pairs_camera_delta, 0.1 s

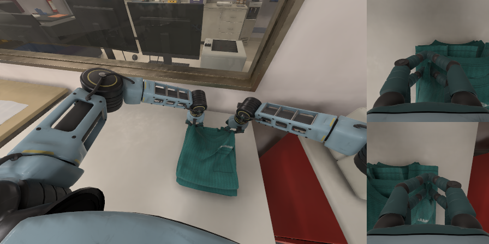R 263 36 656, 9 38 92, 98 13 -15, 0, tips 19 -3 130, 19 5 132, -19 8 130, -19 -8 130. L 63 2 678, 3 37 93, 98 17 -10, 0, tips 19 3 131, 19 -5 132, -19 -10 130, -19 7 130. Base. Head 15 50. Camera 659, 0 -64 -77

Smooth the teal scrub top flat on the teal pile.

R: position x=+0 y=+0 z=+1 rotation rx=+0.0 ry=-0.2 rz=+0.2 thumb thumb_x=+0 thumb_y=+31 thumb_z=-24 index index_x=+0 index_y=-46 index_z=-45 middle middle_x=+0 middle_y=-42 middle_z=-37 ring ring_x=+0 ring_y=+41 ring_z=-36 | L: position x=+0 y=+0 z=+2 rotation rx=+0.0 ry=+0.2 rz=-0.2 thumb thumb_x=+0 thumb_y=-32 thumb_z=-24 index index_x=+0 index_y=+46 index_z=-45 middle middle_x=+0 middle_y=+43 middle_z=-38 ring ring_x=+0 ring_y=-42 ring_z=-38 | base forward=+0 left=+0 turn_left=+0.0 | head pan=-0.1 tilt=+0.0
